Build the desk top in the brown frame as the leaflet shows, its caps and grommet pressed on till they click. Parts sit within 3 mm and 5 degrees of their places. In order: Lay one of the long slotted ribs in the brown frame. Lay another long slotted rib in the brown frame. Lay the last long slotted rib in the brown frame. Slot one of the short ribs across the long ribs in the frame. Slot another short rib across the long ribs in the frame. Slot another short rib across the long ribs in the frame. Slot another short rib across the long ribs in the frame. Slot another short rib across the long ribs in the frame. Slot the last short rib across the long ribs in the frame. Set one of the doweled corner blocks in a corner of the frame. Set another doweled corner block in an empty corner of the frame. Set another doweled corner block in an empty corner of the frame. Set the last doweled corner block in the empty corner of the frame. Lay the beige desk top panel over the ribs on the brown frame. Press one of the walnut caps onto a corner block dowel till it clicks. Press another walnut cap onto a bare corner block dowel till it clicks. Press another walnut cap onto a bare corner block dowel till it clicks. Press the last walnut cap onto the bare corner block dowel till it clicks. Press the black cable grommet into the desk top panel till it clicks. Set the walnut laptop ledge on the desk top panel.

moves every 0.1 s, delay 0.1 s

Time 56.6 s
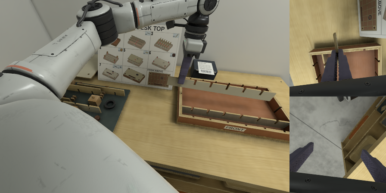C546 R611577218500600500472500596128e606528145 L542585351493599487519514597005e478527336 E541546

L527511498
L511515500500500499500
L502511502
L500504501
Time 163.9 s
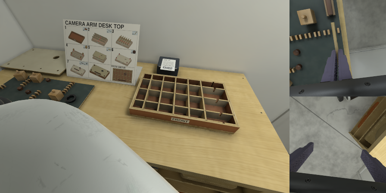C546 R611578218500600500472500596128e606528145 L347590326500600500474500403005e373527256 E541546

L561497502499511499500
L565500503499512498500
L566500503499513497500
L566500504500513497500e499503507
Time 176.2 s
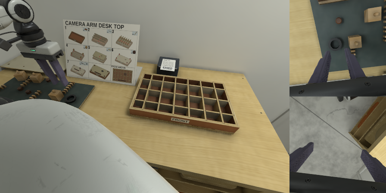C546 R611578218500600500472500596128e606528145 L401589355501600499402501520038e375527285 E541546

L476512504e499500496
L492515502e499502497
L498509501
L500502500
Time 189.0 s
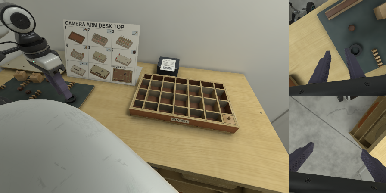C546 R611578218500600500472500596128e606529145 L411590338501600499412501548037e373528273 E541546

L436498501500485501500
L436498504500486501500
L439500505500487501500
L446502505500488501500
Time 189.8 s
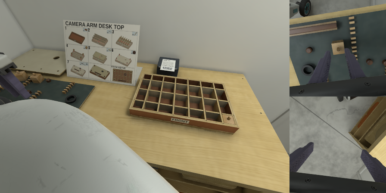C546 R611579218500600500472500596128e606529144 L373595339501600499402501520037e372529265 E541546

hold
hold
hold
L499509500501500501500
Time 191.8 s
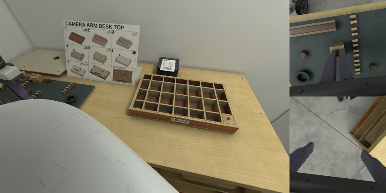C546 R611579218500600500472500596128e606529144 L372602340500600500402500520008e372531264 E541546

L500470500
L502464501
L508467505498503500500
L515474510497507500500
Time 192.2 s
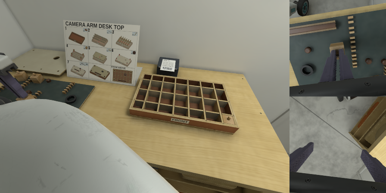C546 R611579218500600500472500596128e606529145 L373589340500600500402500521008e372526266 E541546

L517483511497508500500
L515492510497507500500e502500519
L508497506
L503499502
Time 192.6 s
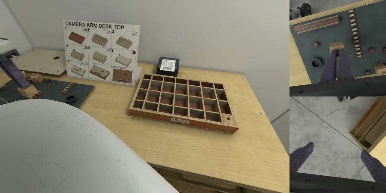C546 R611578218500600500472500596128e606529145 L380582344499600495405501531008e373524273 E541546

hold
hold
hold
B500500495
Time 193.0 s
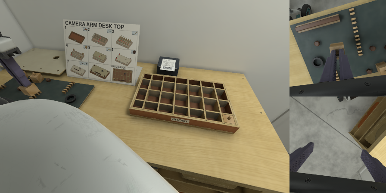C546 R611578218500600500472500596128e606529145 L380582345499600496405501531008e373524273 E541546

B500500487
B500500477
R500500499 B500500469
L501500501 B500500460
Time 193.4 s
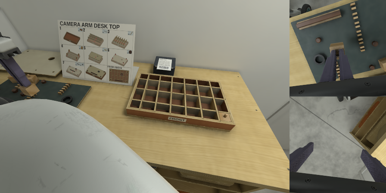C546 R611578218500600500472500596128e605529143 L380582345500600496405501531008e374524275 E541546

B500500452
B500500445
L500500500500501500500 B500500439
R500500499 B500500433
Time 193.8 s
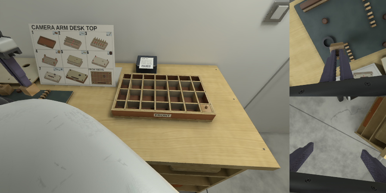C546 R611578217500600500472500596128e604529141 L380582345499600495405501531008e375524276 E541546

B500500428
L501499500 B500500425
B500500423
B500500421
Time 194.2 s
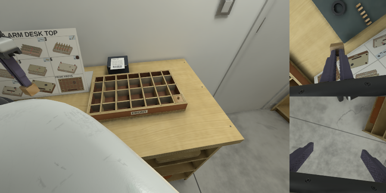C546 R611578217500600500472500596128e603529141 L380582345500600495405501532008e375524277 E541546

L500500500 B500500420
B500500421
B500500424
B500500427
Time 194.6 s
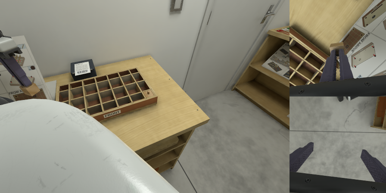C546 R611578217500600501472500596128e604529141 L380582345499600495405501532008e375524277 E541546

B500500430
B500500435
B500500441
L499500500 B500500448
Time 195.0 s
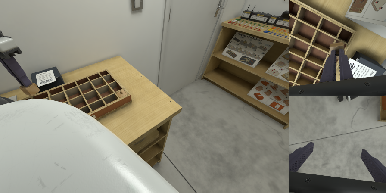C546 R611578217500600501472500596128e604529142 L380582345499600495405501532008e374524276 E541546

B500500455
B500500463
R500500501 L500500499 B500500472
L499500499 B500500481
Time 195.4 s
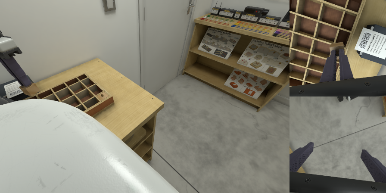C546 R611578217500600501472500596128e605529143 L380582345499600495405501532008e374524275 E541546

B500500490
R500500501 L499500500500499499500
hold
L500500500500500500500
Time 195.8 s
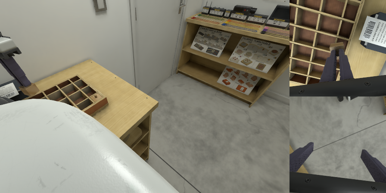C546 R611578218500600500472500596128e606529145 L380582345500600495405502531008e373525273 E541546

hold
hold
hold
L505500506499502500500
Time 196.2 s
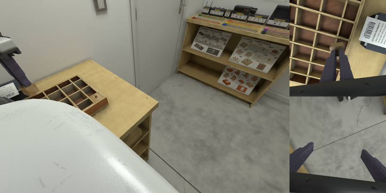C546 R611578218500600500472500596128e606529145 L380582345500600496405501532008e373524273 E541546

L511500514498504499500
L518500523497507499500
L523500530496510499500e511493540
L528500537495513498500
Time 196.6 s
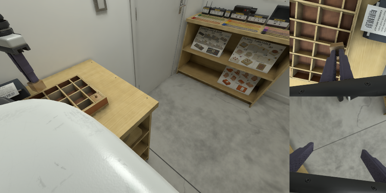C546 R611578218500600500472500596128e606529145 L387582354501600491409505541008e376523286 E541546

L532500543495514498500
L533500545495514498500
L531501541496513498500
L521501527497509499500
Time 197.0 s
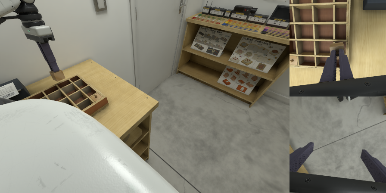C546 R611578218500600500472500596128e606529145 L403582374502598481421513560008e388530312 E541546

L510501513499504500500
L505502507500502500500
L505504506500502499500
L505503507499503500500
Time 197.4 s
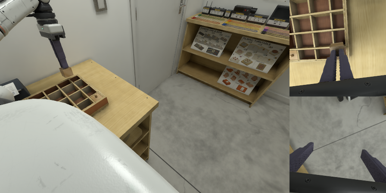C546 R611578218500600500472500596128e606529145 L405583377502598480423514562008e393534318 E541546

L505501508499503500500e509503510
L505500508500502500500e510502510
L505501507500502500500
L503507504e504502505
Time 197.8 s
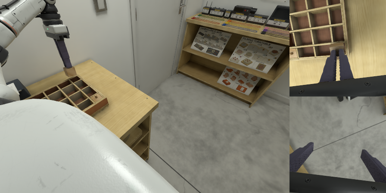C546 R611578218500600500472500596128e606529145 L407584380501598479426515565008e397536322 E541546

L501513502e500500501
L500510500e499500500
L500503500500500500500e499500500
Le500500501
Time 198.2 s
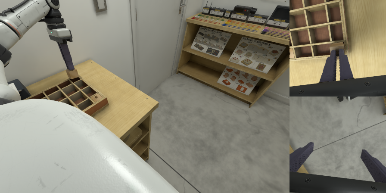C546 R611578218500600500472500596128e606529145 L407588381501598479426515565008e397536322 E541546

Le500500501
Le501499501
Le501498501
Le499499500
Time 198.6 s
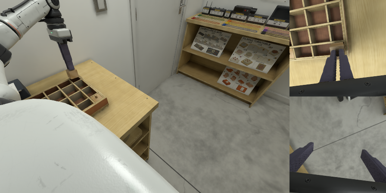C546 R611578218500600500472500596128e606529145 L407588381501598479426515565008e397536322 E541546

Le499499500
hold
hold
L501502499500499500500
L501505499499498500500
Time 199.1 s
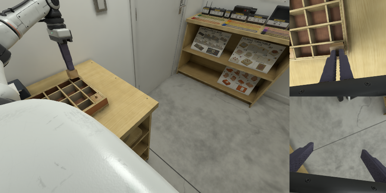C546 R611578218500600500471500596128e606529145 L407588381501598479426515565008e397536322 E541546

L500506499499498500500
L500505499
L500505499
L500504502
